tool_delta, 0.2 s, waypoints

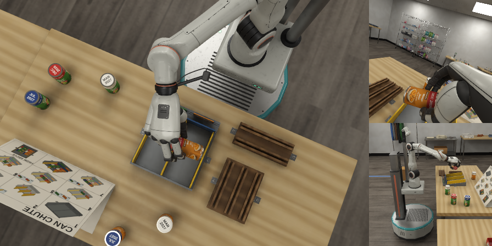R -6 1029 98, 21 89 -40, -23 -35 -91, 46, tips 22 31 176, 34 98 178, 9 100 177, -14 60 80, -31 60 72. Base. Camera 1220, 1 99 16, 100 -1 0

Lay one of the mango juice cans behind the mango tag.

R502470527500515511486t502522495i498489497m499490497r500500500l501500500
